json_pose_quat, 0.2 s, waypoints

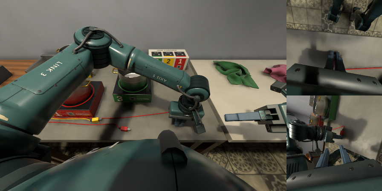R 330 -221 138, 4 86 -51, 47 -46 -75, 34. L 344 -90 18, -1 0 -100, -6 100 0, 7. Base. Head 11 49. Camera 106 15 443, 65 13 -75, 20 -98 0
{"right": {"position": [0.330, -0.221, 0.138], "rotation": [0.478, -0.845, -0.199, -0.136], "gripper": 0.034}, "left": {"position": [0.344, -0.090, 0.018], "rotation": [0.007, 0.031, -0.999, -0.001], "gripper": 0.007}, "base": [0.000, 0.000, 0.000], "head": [0.199, 0.851]}

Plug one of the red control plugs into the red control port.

{"left": {"position": [0.348, -0.091, 0.044], "rotation": [0.006, 0.035, -0.999, 0.000], "gripper": 0.000}}
